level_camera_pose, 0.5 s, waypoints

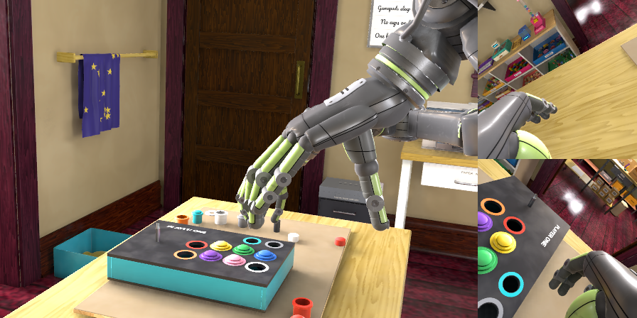R 65 362 1062, 0 100 -1, -97 0 23, 37, tips 15 20 124, 24 73 125, 7 73 126, -10 40 66, -22 40 59. L 86 167 502, 0 100 0, 100 0 -8, 96, tips 15 12 123, 21 -106 124, 4 -106 125, -13 -107 122, -28 -104 102. Base. Camera 461, 1 23 97, 100 -5 0
R516591516500600499403500523037t500500500i500500500m500500500r500500500l500500500 L521542375500600500600500492096t500500500i500500500m500500500r500500500l500500500 B500500500

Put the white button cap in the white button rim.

R534600537500600499411501545038t500501500l501499500
